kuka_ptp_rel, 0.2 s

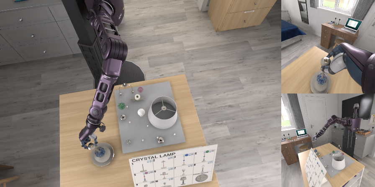R joints 123 45 119 84 -51 3 -32, 197 -736 270, 31 -40 -86, -80 -60 0, 16, tips 14 19 104, 13 59 105, 6 37 53, -8 35 47, -18 35 43. Torso joints 723. Base. Camera 499 -845 1248, -14 40 -91, 96 27 -3

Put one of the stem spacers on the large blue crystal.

PTP_REL {A1 -1.68, A2 -0.27, A3 0.44, A4 0.19, A5 0.56, A6 -0.82, A7 0.68}
GRIP(0.7)
